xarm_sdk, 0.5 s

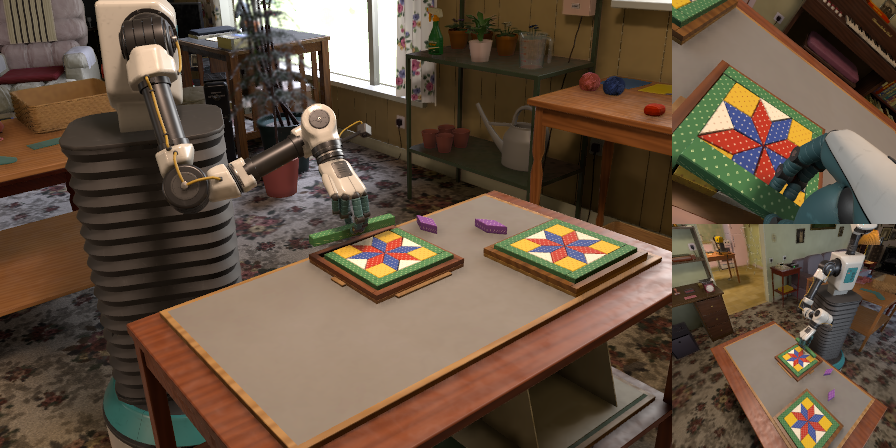R 400 -459 83, -1 0 -100, 29 -96 0, 17, tips 15 32 124, 24 64 125, 6 64 125, -10 43 56, -22 42 51. Base. Camera 135 -1716 656, 16 90 -41, 98 -20 -5
arm.set_servo_cartesian([400.2, -459.4, 83.2, -180.0, 0.3, 16.8])
arm.set_gripper_position(150)
arm.move_thumb(15.2, 32.2, 124.2)
arm.move_index(24.0, 63.9, 125.2)
arm.move_middle(6.1, 64.2, 125.2)
arm.move_ring(-9.9, 42.8, 55.5)
arm.move_little(-21.9, 41.6, 50.6)
base.move(0.0, 0.0, 0.0)

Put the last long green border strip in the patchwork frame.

arm.set_servo_cartesian([411.9, -441.9, 72.3, -179.8, 0.3, 23.4])
arm.set_gripper_position(22)
arm.move_thumb(16.7, 43.4, 121.1)
arm.move_index(23.0, 57.6, 123.3)
arm.move_middle(5.9, 59.5, 123.5)
arm.move_ring(-10.0, 43.0, 55.2)
arm.move_little(-21.5, 41.6, 50.6)
